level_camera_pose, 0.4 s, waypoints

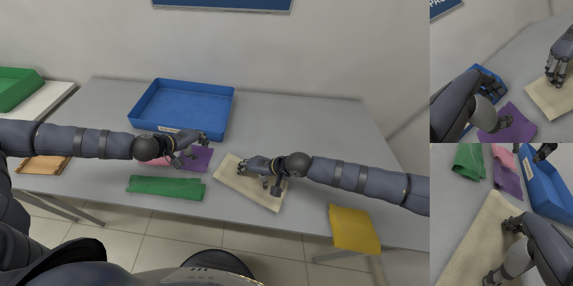R 145 625 306, -1 100 0, -81 -1 58, 96, tips 15 -11 123, 21 104 125, 4 104 125, -13 105 122, -28 103 103. L -54 522 372, 32 94 14, -57 31 -76, 39, tips 15 -20 124, 21 -74 125, 4 -74 125, -13 -75 122, -28 -77 109. Base. Head 10 52. Camera 644, 0 79 61, 100 0 0
R536656327499600500419499558096t500500500i500500500m500500500r500500500l500500500 L487631343532594514443531424039t500500500i500500500m500500500r500500500l500500500 B500500500 E500500

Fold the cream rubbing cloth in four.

R533657324500600501436499577096t501501500i499499500m500501500 L487631343532594514443531424040t500499500
